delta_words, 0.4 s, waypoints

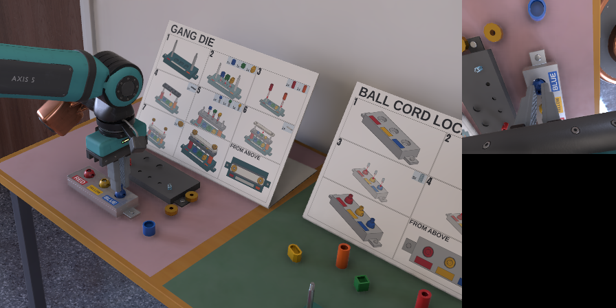R -189 785 1104, 0 100 0, -67 0 -75, 9. Camera 837, 2 54 84, 100 -3 0

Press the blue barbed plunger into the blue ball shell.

R down 12 away 4 ccw 2 close 9
